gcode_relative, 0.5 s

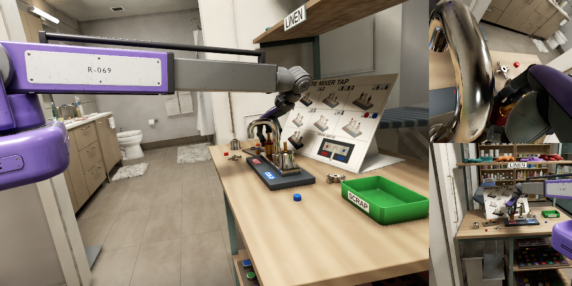R 745 19 80, 1 0 -100, -29 96 0, 26, tips 14 26 122, 24 67 123, 6 67 123, -8 29 64, -17 31 57. Base. Camera 180 -667 304, 45 87 -22, 87 -48 -13

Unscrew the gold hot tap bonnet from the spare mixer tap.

G91 G1 X-0.4 Y-0.1 Z0.4 A0.2 B0.1 C37.2 S29.4
M100 (thumb) -1.4 -22.1 7.1
M100 (index) 1.7 13.4 2.8
M100 (middle) -0.6 12.9 4.2
M100 (ring) 0.3 0.5 1.5
M100 (little) -1.3 0.0 -0.8
